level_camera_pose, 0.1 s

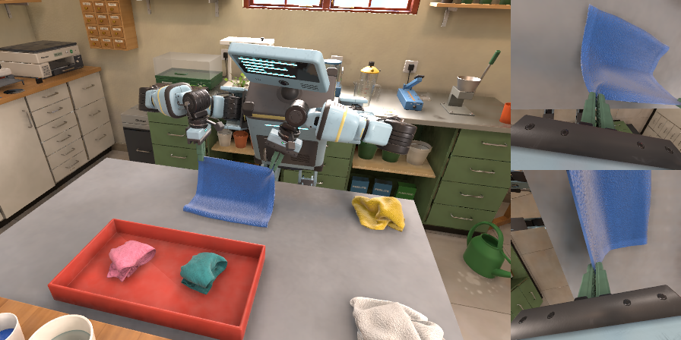R -185 536 1011, 1 100 -2, -21 -2 -98, 3. L 75 534 950, -30 95 7, -93 -31 21, 4. Base. Camera 1476, 1 50 86, 100 -2 0
R454634503501600498479498402003 L519633487470595507407469521004 B500500500

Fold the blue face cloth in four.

R454639508500600499479499402002 L520639492471595507407470521001
